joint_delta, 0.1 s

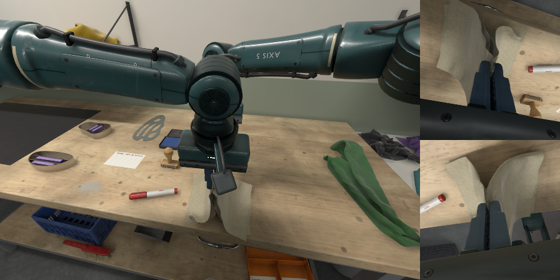R joints 119 8 -115 71 -49 86 59, 482 -20 806, -15 1 -99, -11 -99 0, 3. L joints 119 15 -98 111 107 -81 87, 359 -7 804, 16 0 -99, 12 99 2, 3. Torso joints 375. Base. Head 0 34. Camera 118 0 1075, 83 0 -56, 0 -100 0

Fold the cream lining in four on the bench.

R513470501466523516506503 L511537515513520480470497 B500500500
